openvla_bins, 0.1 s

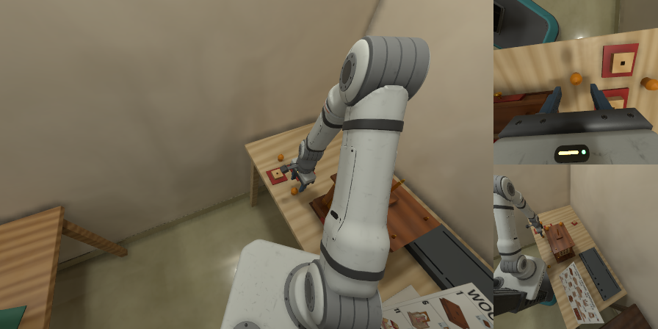R 222 83 845, 0 59 81, -37 -75 55, 56. Base. Camera 819, 0 -59 -81

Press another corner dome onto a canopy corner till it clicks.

128 128 128 128 128 128 130 128 128 128
